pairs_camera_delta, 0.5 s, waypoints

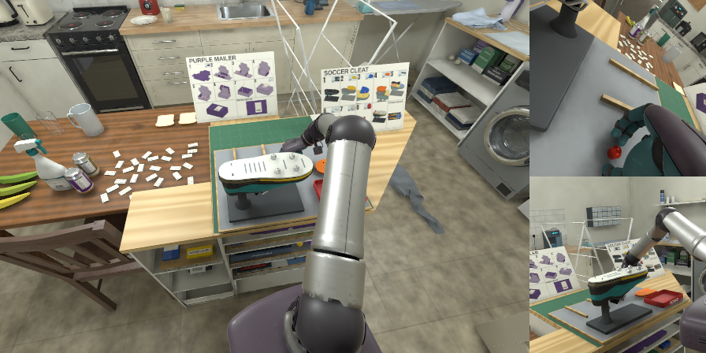R 103 -49 1003, 0 65 76, -99 -8 6, 34, tips 15 22 124, 23 73 125, 6 68 125, -10 40 62, -22 39 55. Base. Camera 753, 0 -65 -76

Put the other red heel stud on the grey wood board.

position x=+0 y=-28 z=-32 rotation rx=-0.1 ry=+1.7 rz=+1.9 grip=-20 thumb thumb_x=+1 thumb_y=+14 thumb_z=-2 index index_x=+0 index_y=-7 index_z=-1 middle middle_x=+0 middle_y=-5 middle_z=-2 ring ring_x=+0 ring_y=+0 ring_z=+0 little little_x=+2 little_y=+0 little_z=+0 | base forward=+0 left=+0 turn_left=+0.0
